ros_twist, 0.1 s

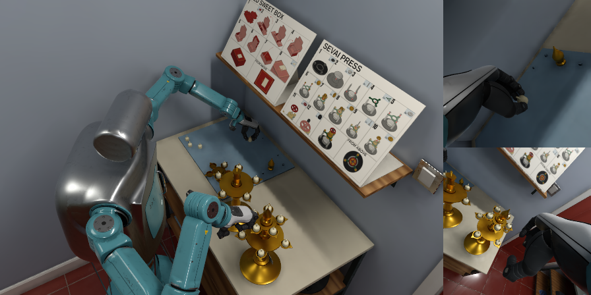R 428 -203 418, 0 0 -100, 90 44 0, 31, tips 16 15 107, 16 78 107, 6 43 74. L 485 530 95, 0 0 -100, -97 -26 0, 14, tips 15 -32 124, 24 -62 126, 6 -61 125. Base. Camera 416 -789 1347, -4 71 -71, 100 5 -1

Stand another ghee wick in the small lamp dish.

right_twist: {linear: {x: 0.000, y: 0.000, z: 0.000}, angular: {x: 0.00, y: 0.00, z: 0.00}}
right_gripper: {position: 0.030}
right_thumb: {thumb_x: 0.000, thumb_y: 0.000, thumb_z: 0.000}
right_index: {index_x: 0.000, index_y: 0.000, index_z: 0.000}
right_middle: {middle_x: 0.000, middle_y: 0.000, middle_z: 0.000}
left_twist: {linear: {x: 0.000, y: 0.000, z: 0.000}, angular: {x: 0.00, y: 0.00, z: 0.00}}
left_gripper: {position: 0.001}
left_thumb: {thumb_x: 0.000, thumb_y: 0.000, thumb_z: 0.000}
left_index: {index_x: 0.000, index_y: 0.000, index_z: 0.000}
left_middle: {middle_x: 0.000, middle_y: 0.000, middle_z: 0.000}
cmd_vel: {linear: {x: -0.001, y: -0.023}, angular: {z: 0.03}}
